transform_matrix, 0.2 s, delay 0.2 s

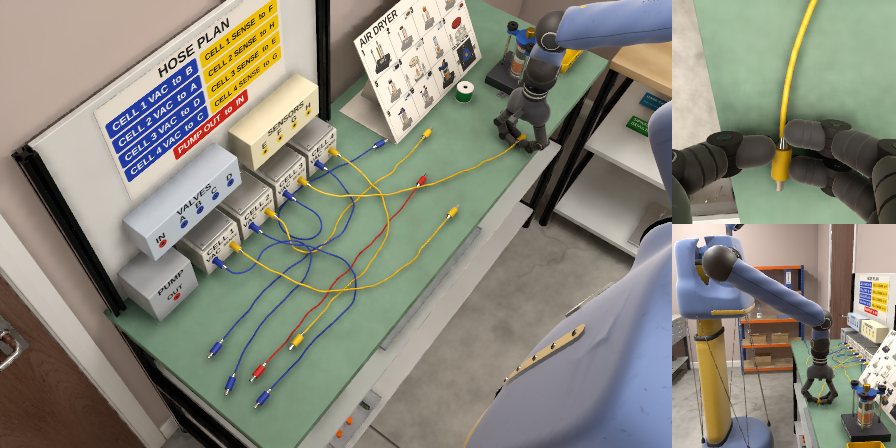R 570 -687 3, 0 -1 -100, 100 -5 0, 7, tips 0 -18 158, 15 9 160, -15 14 160. Base. Camera 115 464 1319, 39 -40 -83, -72 -70 0
matrix: 0.051 0.999 0.001 0.570 0.999 -0.051 -0.008 -0.687 -0.008 0.001 -1.000 0.003; gripper: 0.007; thumb: 0.000 -0.018 0.158; index: 0.015 0.009 0.160; middle: -0.015 0.014 0.160
base: 0.000 0.000 0.000

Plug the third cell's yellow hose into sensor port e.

matrix: -0.063 0.998 0.004 0.551 0.998 0.063 -0.005 -0.632 -0.005 0.004 -1.000 0.061; gripper: 0.000; thumb: 0.000 -0.012 0.155; index: 0.015 0.005 0.158; middle: -0.015 0.009 0.158
